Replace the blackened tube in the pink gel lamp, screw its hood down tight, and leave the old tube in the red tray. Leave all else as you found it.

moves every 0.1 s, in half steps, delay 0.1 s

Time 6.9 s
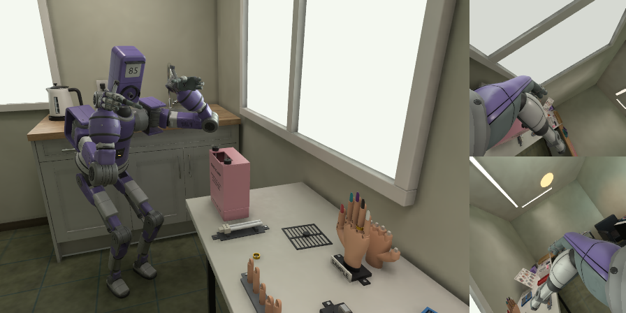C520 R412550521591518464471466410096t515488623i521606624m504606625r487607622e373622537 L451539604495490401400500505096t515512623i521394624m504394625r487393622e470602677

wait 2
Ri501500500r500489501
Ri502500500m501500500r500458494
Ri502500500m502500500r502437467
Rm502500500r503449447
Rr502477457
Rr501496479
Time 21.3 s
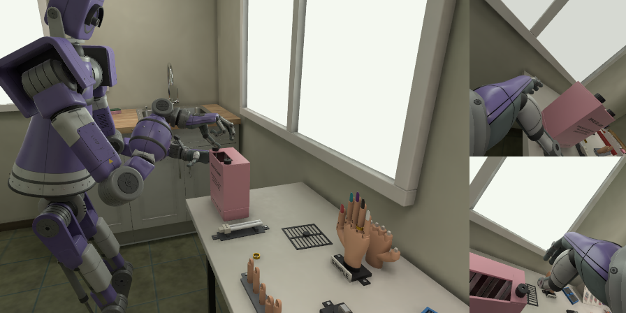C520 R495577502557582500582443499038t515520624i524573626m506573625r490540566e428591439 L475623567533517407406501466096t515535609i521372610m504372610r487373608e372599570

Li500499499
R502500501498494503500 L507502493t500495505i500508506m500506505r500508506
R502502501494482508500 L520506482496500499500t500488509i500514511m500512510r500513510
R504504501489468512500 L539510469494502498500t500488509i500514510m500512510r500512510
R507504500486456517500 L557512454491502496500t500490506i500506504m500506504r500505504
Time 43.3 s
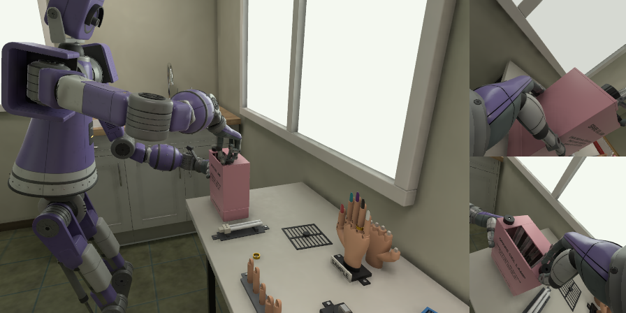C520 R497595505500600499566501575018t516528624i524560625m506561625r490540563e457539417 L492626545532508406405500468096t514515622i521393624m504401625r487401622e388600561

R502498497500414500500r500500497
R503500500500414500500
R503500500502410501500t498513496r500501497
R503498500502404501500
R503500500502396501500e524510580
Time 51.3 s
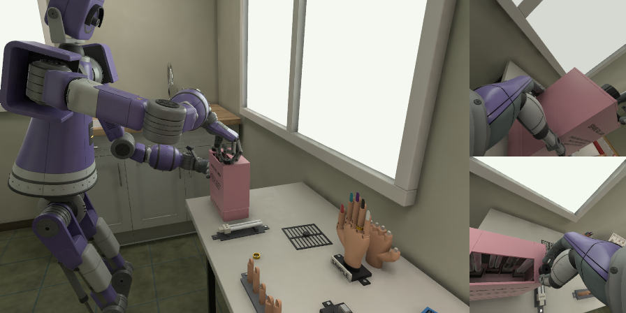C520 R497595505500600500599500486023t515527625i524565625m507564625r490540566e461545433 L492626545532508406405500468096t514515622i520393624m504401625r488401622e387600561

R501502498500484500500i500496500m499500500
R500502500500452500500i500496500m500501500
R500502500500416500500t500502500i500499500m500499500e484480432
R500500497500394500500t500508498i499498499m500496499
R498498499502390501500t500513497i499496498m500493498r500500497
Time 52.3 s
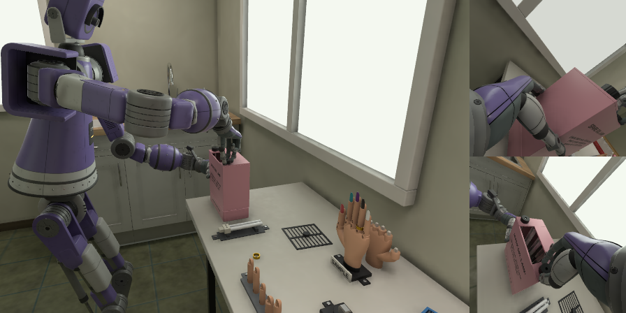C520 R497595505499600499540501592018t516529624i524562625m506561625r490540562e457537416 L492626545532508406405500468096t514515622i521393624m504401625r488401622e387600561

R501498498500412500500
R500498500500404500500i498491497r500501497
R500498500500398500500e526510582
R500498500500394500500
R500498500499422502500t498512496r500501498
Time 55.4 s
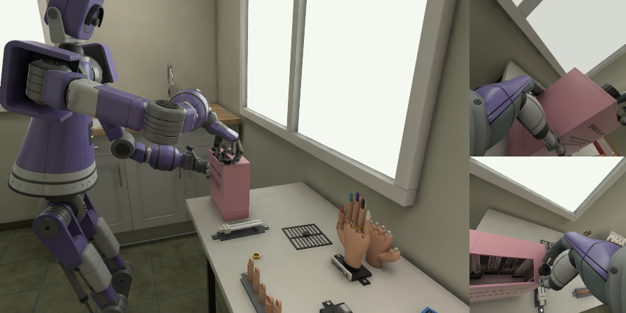C520 R497595505500600501599500483030t515524624i524569625m506569625r490540566e461546433 L492626545532508406405500468096t514515622i521393624m504401625r488401622e387600561

R500500500499496502500t500505500i500495500 Lt502472505m499510500r500503500
R500500500500496500500i500495500m500496500
R500500500500494500500t500499500i500495500m500496500
R500500500500492500500i500495500m500496500
R500500500500484500500i499500500m500495500
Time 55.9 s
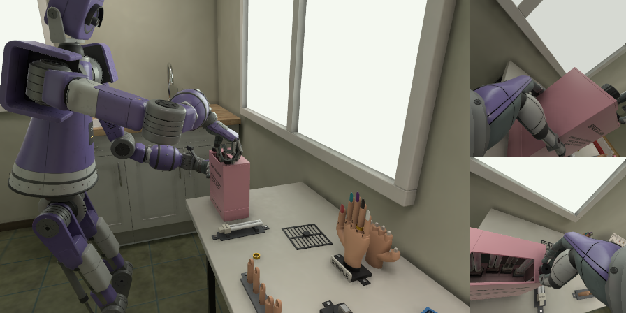C520 R497595505500600500599500487023t515527624i524564625m506565625r490540566e461546433 L492626545532508406405500468096t515515622i521393624m503401625r487401622e387600561

R500500500500452500500t500503500i499498500m500499500
R498500499500414500500t500509498i499496498m500498498r500500499e485478431
R498500499500396500500t501514497i499493498m500496498r500500497
R498500499502392501500t500515496i499493497m499495497
R500500500502398501500t500513497i499492498r500500497e487468456
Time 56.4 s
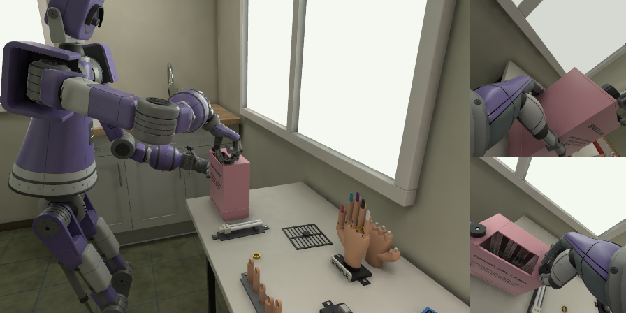C520 R497595505500600499592501538019t516528624i524562625m506562625r490540565e458542421 L492626545532508406405500468096t515515622i521393624m503401625r487401622e387600561

R501500498502408501500i499491498m500494498r500500497
R503498500502414501500
R503498500502414501500r500500497
R503500500503416500500
R501500498502410501500r500501497
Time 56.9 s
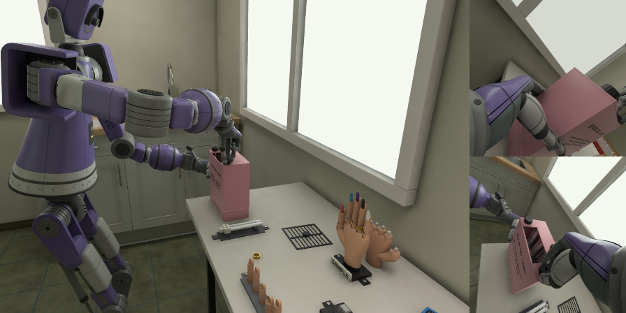C520 R497595505500600499533501594019t516529624i524562626m507562625r490540560e457537417 L492626545532508406405500468096t515515622i521393624m503401625r487401622e388600561

R501500498500404500500
R502500501500398500500e526508582
R502500501500394500500i498491497r500501498
R500498500499420502500
R500500500499462502500
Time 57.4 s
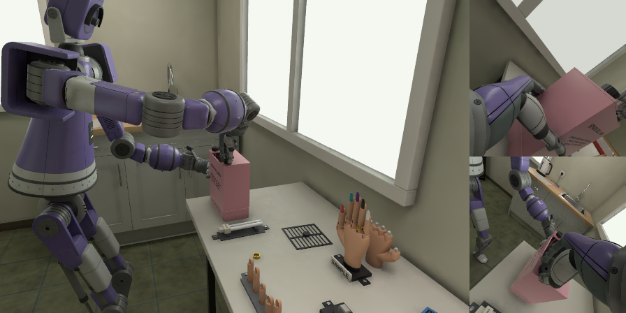C520 R498595505501600500450500587018t516529624i524562626m507562625r490541557e462540433 L492626545532508406405500468096t515515622i521393624m503401625r487401622e387600561

Lt500472505i500513504m501510501r500504501
hold
Rt498513496r500501500
Rt498511497i499492497m499495498
R501500498500502500500t499505499i499496499m500498499
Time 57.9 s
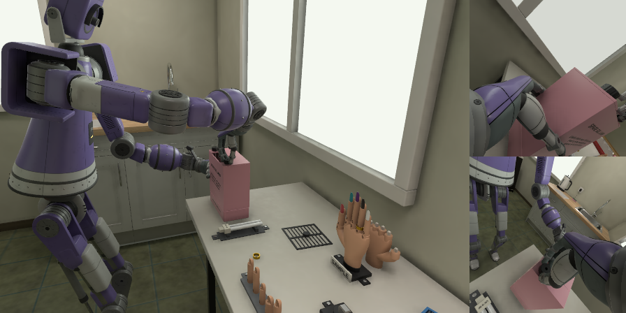C520 R497595505500600500437500577018t516529624i524562626m507562625r490542556e463540438 L492626545532508406405500468096t515515622i521394624m504401626r487401622e387600561

R501498498500508500500t501500500i500501500m501500500r500499500
R501500498500538500500t501499500i500501500m500501500
R501500498500578500500t501498500i500501500m500501500e482496421
R501500498500600500500t500498500i500502500m500502500
R500498500500600500500t500496500i499503500m500503500
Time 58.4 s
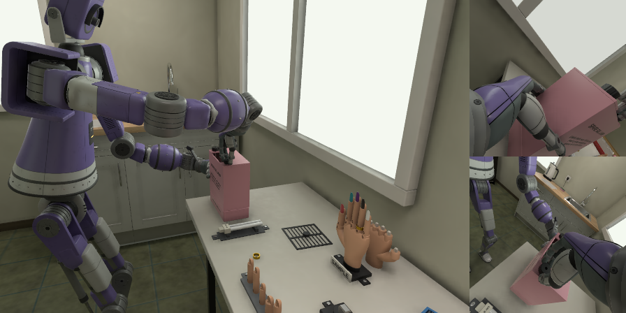C520 R498595505500600500460500592022t516527624i525564626m507564625r490542556e461540430 L492626545532508406405500468096t515515622i521394624m504401626r487401622e387600561

R499500502500596500500t499497500i499506499m500505499r500499504
R499500502503590500500m500504500r500499507
R497500500503584500500t499500500i500502500r500499508
R497500500502586501500r500499506e492518487
R499500502500592500500
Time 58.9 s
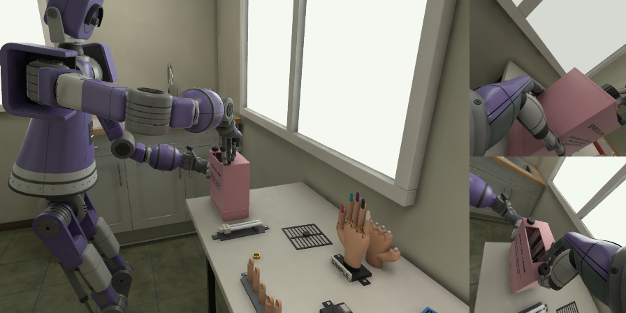C520 R497595505500600500541500591031t516524624i524571625m507569625r490541562e457536416 L492626545532508406405500468096t514515622i521394624m504401626r487401622e388599561

R502502501500600500500r500500502
R503496502501604498500
R502500501500612500500
R500500500498614499500e524524585
R500500500498592499500
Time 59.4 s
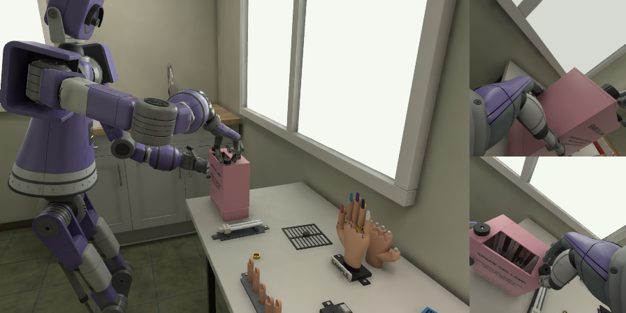C520 R497595505499600501597500525031t515524624i524570626m507570625r490540566e459544423 L492626545532508406405500468096t514515622i521394624m504401626r487401622e387600561

R500500500498552499500
hold
hold
hold
Rt500505500i500493500m500495500
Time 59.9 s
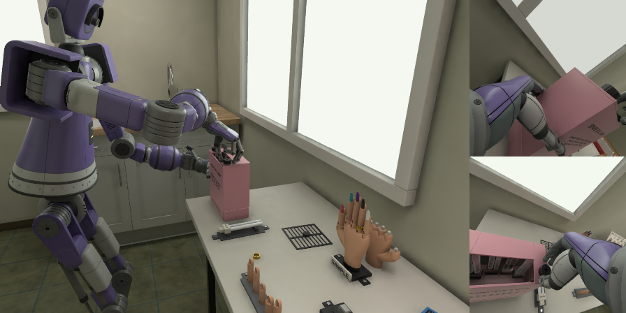C520 R498595505500600501599500484031t515524624i524570626m507570625r490540566e461546433 L492626545532508406405500468096t514515622i521394624m504401626r487401622e387600561

R500500500499496502500
Rt500505500i500493500m500495500
R501500498500494500500t500499500i500493500m500495500
R500500500500492500500i500495500m500495500
R500500500500486500500i500499499m500495500
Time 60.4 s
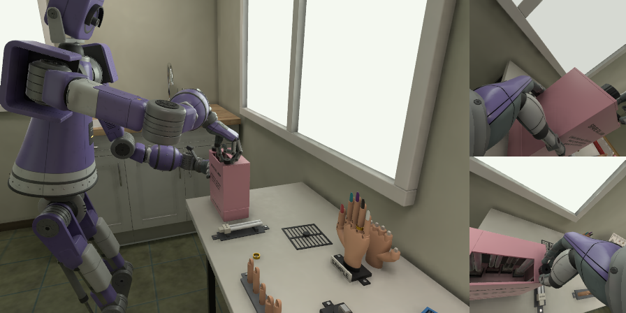C520 R497595505500600500599500487022t515527625i524562626m507564625r490540566e461546433 L492626545532508406405500468096t514515622i521394624m504401626r487401622e387600561

R500502500500452500500t500505499i499496498m499499499
R498502499500416500500t500511497i499494498m499498498r500500498e483478430
R498500499500396500500t501515496i499492498m500497498r500500497
R498500499502392501500t500514496m500495498
R501500498502402501500t500514497i498490497m500494498r500500497e488470455
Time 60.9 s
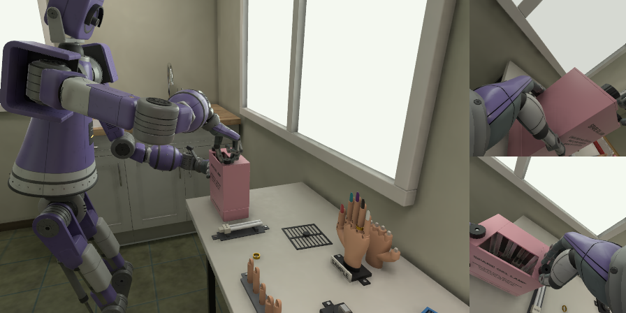C520 R497595505500600499593500538019t516528624i524561626m506562625r490540564e458542421 L492626545532508406405500468096t514515622i521394624m504401626r487401622e388600561

R501500498502410501500t500515497r500500497
R501500498500414500500
R501500498503416500500t500515496r500500497
R503500500502416501500 Lt502472505i499511503m500510500
R503500500500410500500
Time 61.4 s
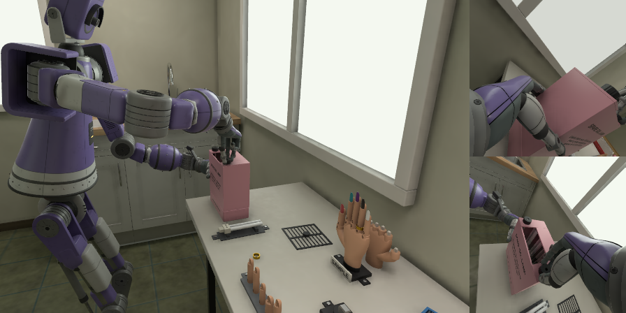C520 R497595505500600500536500593018t516528625i525561626m506561625r490540560e457537416 L492626545532508406405500468096t514515622i521394624m504401626r487401622e387600561

R503500500500404500500t499514496r500501498
R501502498500400500500e525510576
R501502498499394502500
R503500500499422502500i498489497r500501499
R502500501500462503500
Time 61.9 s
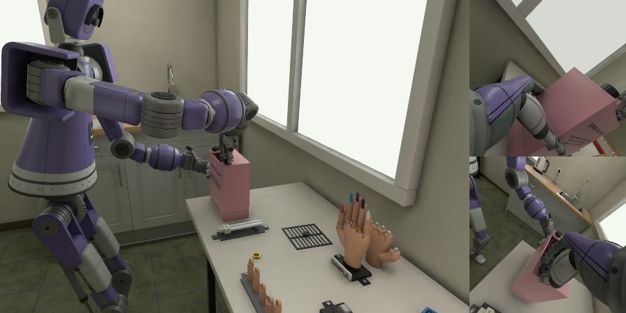C520 R497595505501600500454500589018t516529624i525561626m506562625r490541557e462540432 L491626545532509406405501468096t515514622i520394624m504401626r487401622e387600561

R501500498500490500500
Rr500501499
hold
Rt500512497i497491497
R500500500500502500500t500506499i499496499m500497499 Lt500473505i500511503m500511500
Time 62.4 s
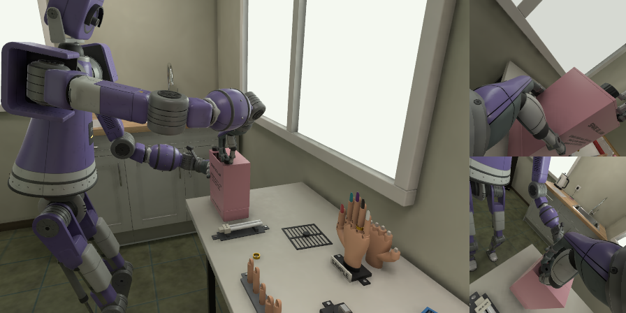C520 R497594505500600501440500580018t515529624i525560626m506562625r490543556e463541437 L492626545532508406405501468096t515514622i520394624m504401626r487401622e387600561

R501500498500508500500t500499500i501500500m500501500r500499501
R501502498497538500500i501501500
R503502500497578500500t500499500i500502500m500502500e482494424
R501502498500600500500t500498500i499502500m500502500
R500498500503596500500t500496500i499503500m500503500
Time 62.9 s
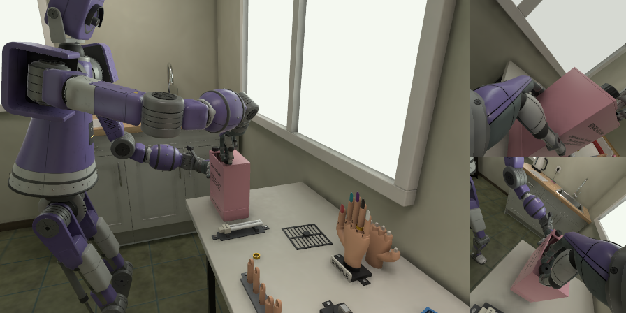C520 R498595505500600499473501596023t515527625i526563627m506565626r490542557e461540429 L492626545532508406405500468096t515514622i520395624m504401626r487401622e387600561

R500498500503592500500t500495500i499508499m500505500r500499504
R499500502500588500500t500498500i499508498r500499505
R497500500500582500500t500501500i499504499r500498506
R499500502502582501500i499500500r500499505
R500500500502586501500r500500504
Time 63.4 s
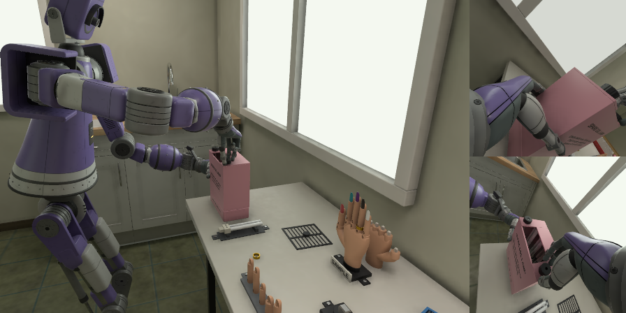C520 R497595505500600499548501588032t515524625i524571625m506570626r490540562e457536416 L492626545532508406405500468096t514514622i520395624m504401626r487401622e387600561

R502500501500592500500i500498500
R503498502500600497500
R502500501501610498500r500500501
R502500501500612500500
R500500500500606500500e521520588
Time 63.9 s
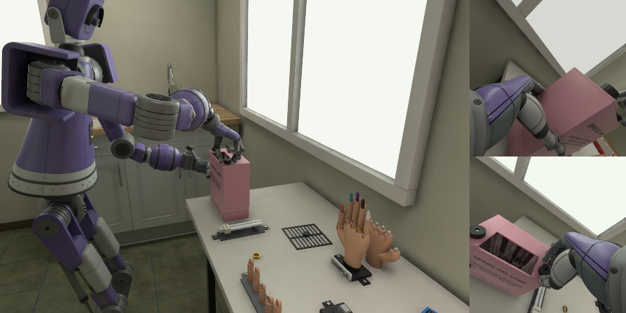C520 R497595505500600501598500519030t515524625i524569626m506570626r490540566e459540423 L492626545532508406405500468096t514514622i520395624m504401626r487401622e387600561

R499500502498570499500
hold
R500502497497506500500
hold
hold
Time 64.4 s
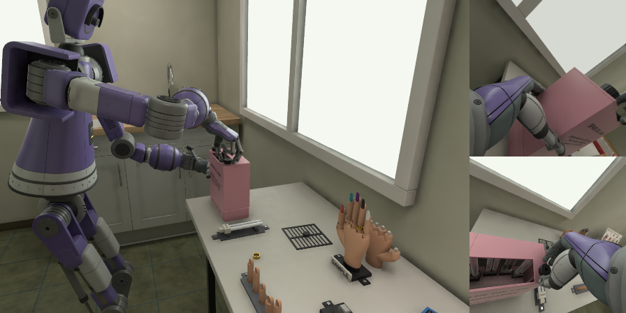C520 R497594505500600500598500478030t515524625i524569626m506570626r490540566e462543435 L492626545532508406405500468096t514514622i520395624m504401626r487400622e387600561

R500500500499498502500t500504500i500496500m500496500
R500500500500496500500t500506500i500494500m500494500
R500500500500494500500t500506500i500494500m500494500 Lt500473505i501509503
R500502500500494500500t500501500i500494500m500494500
R502500501500494500500i500499499m500494499
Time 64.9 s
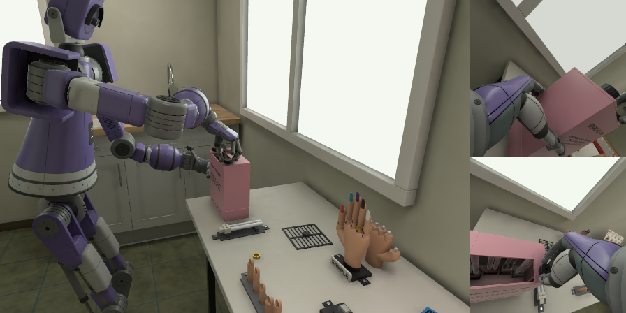C520 R497594505500600500598500481022t515528625i524564626m506564626r490540566e462543434 L492626545532508406405500468096t514514622i521393624m504401626r487400622e387600561

R500502500500486500500t500507498i499497499m500498499
R500502500500450500500t501514497i499496499m500497498r500500498
R500502500500410503500t501517496i499494499m500496498r500500497e483480427
R501500498502390501500t501513497i499495499
R501500498502388501500t500514496i499494498m500495498r500500497
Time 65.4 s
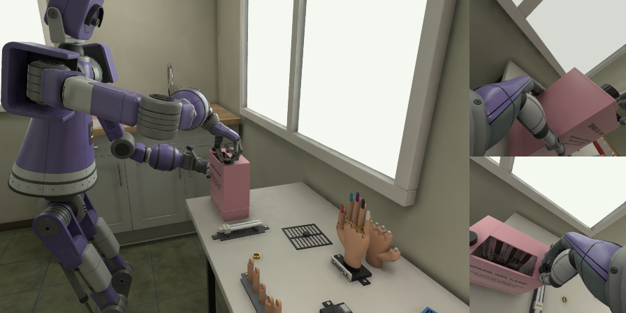C520 R497595505499600499597501525019t516529625i524563626m506563625r490541564e460541426 L492626545532508406405500468096t514514622i521393624m504401626r487400622e387600561

R500500500500396500500t500515495i499493497m499494497r500500497e484468452
R500500500500408500500
R500500500503414500500r500500497
R503500500503416500500
R503500500500418500500r500501497 Li499512504
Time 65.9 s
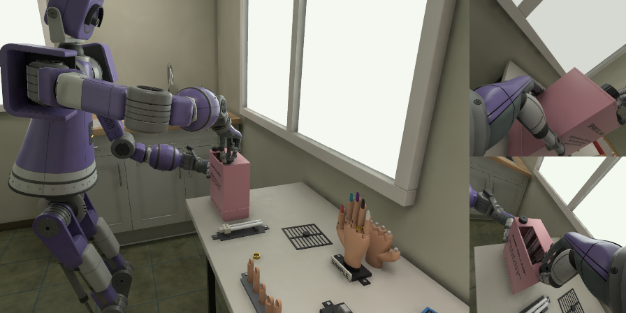C520 R497595505500600500544501590018t516530624i524563625m505563625r490541560e457535416 L492626545532508406405500468096t514514622i521393624m504401626r487400622e388600561

R502498501500414500500
R502498501500404500500e515542555
R500500500502396501500t498514496r500501498
R500500500502390501500
R499498502500404500500
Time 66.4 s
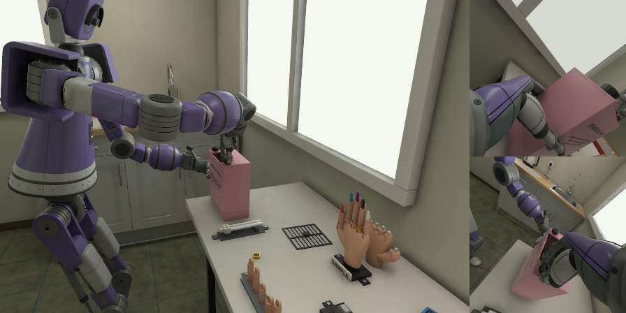C520 R498595505500600501463500593018t516530624i524563625m505563625r490542557e460541427 L492626545532508406405500468096t514514622i521394624m504401626r487400622e387600561

R499496502498444499500
R499494502497480500500
R498494499
R500492500
hold
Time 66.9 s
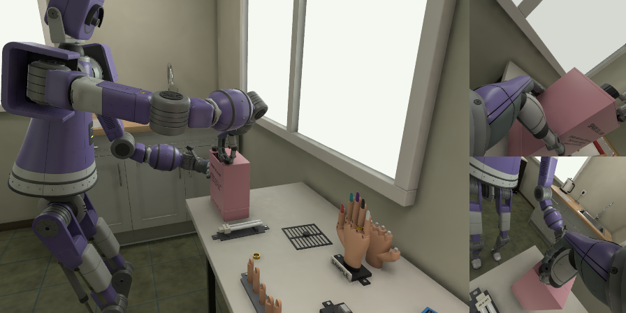C520 R498594505500600500434500575018t515530624i524563625m505563625r490542556e463541440 L492626545532508406405500468096t514514622i521394624m504401626r487400622e387600561

R499494502
hold
hold
R498500499500502500500t499512497i499494499r500501500
R498502499500504500500t499505499i499497499m500497499
R500502500500508500500t500499500i500501500m500501500r500499500
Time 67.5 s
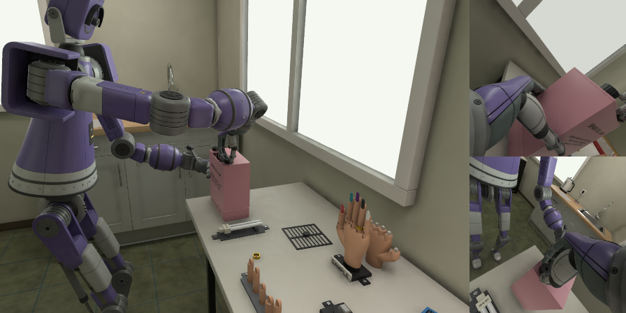C520 R497594505500600500434500575019t515530624i524563625m505563625r490543556e463541440 L492626545532508406405500468096t514514622i520394624m504401626r487400622e387600561

R500500500500516500500r500499500
R500500500500550500500t500499500i500502500m500502500e490498444
R501502498500588500500t500498500i500502500m500502500
R500502497500602500500t500497500i500504500m500504500
R498502499500600500500i500504500
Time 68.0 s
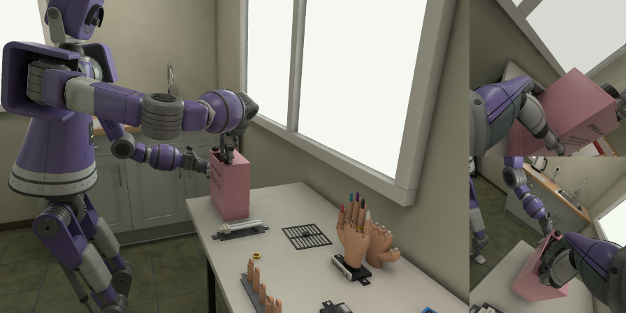C520 R498594505500600499473501596024t515527625i524566625m505566625r490542556e461541429 L492626545532508406405500468096t514514622i521394624m504401626r487400622e387600561

R499500502501596498500i500502500
R499500502503590500500m500501500r500499504e483496459
R497500500502590501500r500498506e482528477
R497500500502596501500m501501500r500498506e481566499
R502498501501598498500i499501500r500499506e487568518
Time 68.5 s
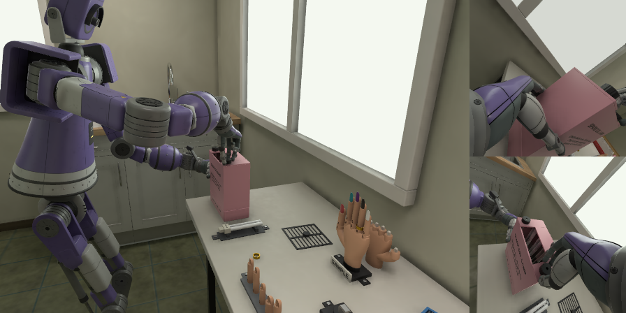C520 R497595505499600499553501585029t515525625i524569625m506569625r490540560e456542416 L492626545532508406405500468096t514514622i520394624m504401626r487400622e387600561

R503500500501568498500
R504498501501530498500
Rr500501502 Lt502473505r500505501
hold
Rr500500501
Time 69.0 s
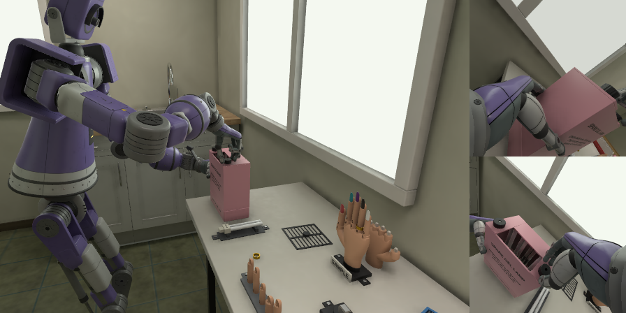C520 R498594505500600501582499558030t515524625i523570625m506569625r490540566e454551418 L492626545532508406405500468096t514514622i521394624m504401626r487400622e387600561

hold
R498502499
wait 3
R500500500499498502500t500506500i500496500m500495500
R500500500499496502500
R500500500500496500500t500506500i500495500m500495500
